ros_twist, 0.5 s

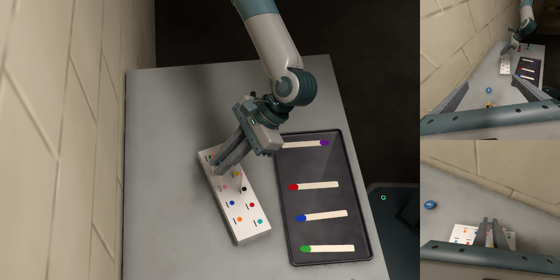R 544 -399 147, 60 -23 -77, -35 -94 0, 15. L 688 -9 375, -5 -79 -62, -99 10 -5, 128. Camera 912 35 1144, -34 -42 -84, -74 67 -4

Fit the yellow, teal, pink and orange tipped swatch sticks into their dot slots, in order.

right_twist: {linear: {x: 0.022, y: 0.143, z: 0.028}, angular: {x: 0.02, y: 0.04, z: -0.01}}
right_gripper: {position: 0.000}
left_twist: {linear: {x: 0.001, y: 0.000, z: 0.000}, angular: {x: 0.00, y: 0.00, z: 0.00}}
left_gripper: {position: 0.128}
